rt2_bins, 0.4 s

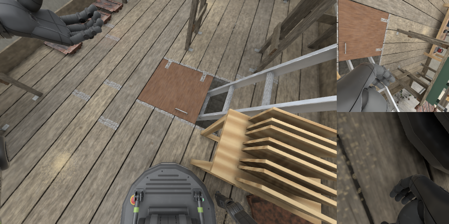R 27 -399 66, 8 -64 -76, -10 76 -64, 50, tips 15 15 124, 21 79 125, 4 79 126, -12 80 122, -28 82 109. L 620 187 877, 46 -86 23, -45 -1 89, 67, tips 15 -6 124, 21 -88 125, 4 -88 125, -12 -89 122, -27 -87 110. Base. Head 0 40. Camera 308 1 1009, 36 0 -93, 0 -100 0

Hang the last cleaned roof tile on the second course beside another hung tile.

0 128 128 127 128 128 128 123 128 128 128 128 128 128 128 128 128 128 128 128 128 128 128 127 126 129 128 128 128 75 128 128 128 128 128 128 128 128 128 128 128 128 128 128 128 92 58 128 128 128
